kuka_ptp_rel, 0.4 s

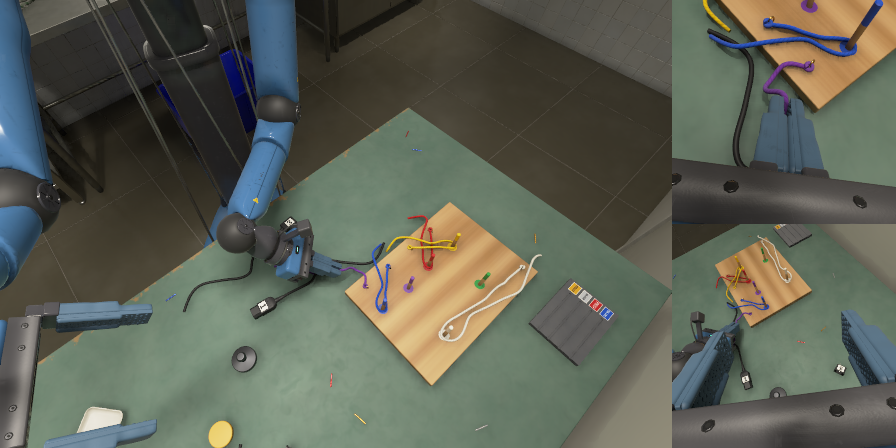R joints 7 57 71 61 -112 122, 691 -103 416, 8 81 -58, 100 -10 0, 94. L joints -32 11 85 -52 -97 -92, 520 147 47, 36 69 -62, 88 -47 -1, 4. Torso joints 728. Base. Camera 811 56 762, -48 17 -86, 38 92 -3

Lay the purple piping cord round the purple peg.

R: PTP_REL {A1 -0.02, A2 0.02, A3 -0.05, A4 -0.03, A5 0.02, A6 -0.02}
L: PTP_REL {A1 0.84, A2 7.76, A3 -10.86, A4 0.52, A5 4.41, A6 0.55}
L: GRIP(0.0)
